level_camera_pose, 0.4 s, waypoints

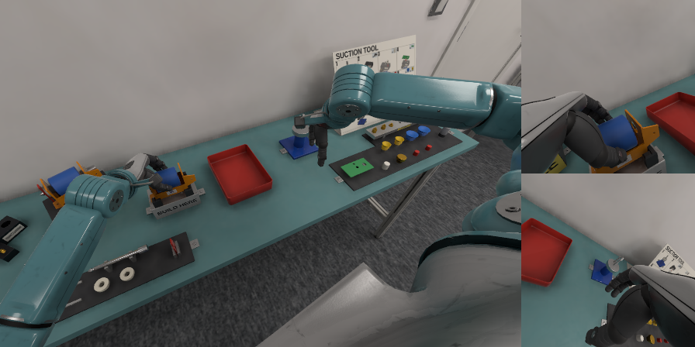R 146 404 447, 5 99 -11, -2 11 99, 71, tips 15 4 124, 21 90 126, 4 89 125. L -258 471 413, 32 87 37, 44 21 -87, 48, tips 15 -14 124, 21 -76 125, 4 -77 125. Base. Head -33 48. Camera 585, 0 74 67, 100 0 0
R536601362505599489498511599071t500500500i500500500m500500500 L436618353532587537544521413048t500500500i500500500m500500500 B500500500 E500500

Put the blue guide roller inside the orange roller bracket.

L436619353532587537544521413033t501477496i500515497m501509498 E501500
